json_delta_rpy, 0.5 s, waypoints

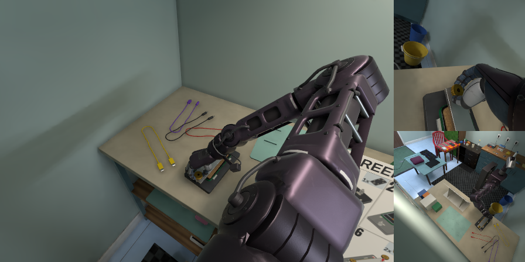R 294 -334 901, 2 2 -100, 75 66 3, 19, tips 9 24 104, 20 55 104, 4 56 105, -8 34 49, -18 33 44. Base. Head -53 44. Camera 98 -67 1432, 44 -57 -70, -80 -60 0

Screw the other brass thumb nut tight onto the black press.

{"arm": {"position": {"x": 1.7, "y": -0.5, "z": 1.0}, "rotation": {"roll": -0.2, "pitch": -0.2, "yaw": -19.6}, "grip": 0.05, "thumb": {"thumb_x": 8.5, "thumb_y": 28.3, "thumb_z": -12.1}, "index": {"index_x": -2.2, "index_y": -12.6, "index_z": -4.6}, "middle": {"middle_x": 0.1, "middle_y": -13.7, "middle_z": -5.9}, "ring": {"ring_x": 0.0, "ring_y": 0.8, "ring_z": -1.4}, "little": {"little_x": 0.0, "little_y": 0.8, "little_z": -0.6}}, "base": {"forward": 0.5, "left": 0.2, "turn_left": 0.0}}
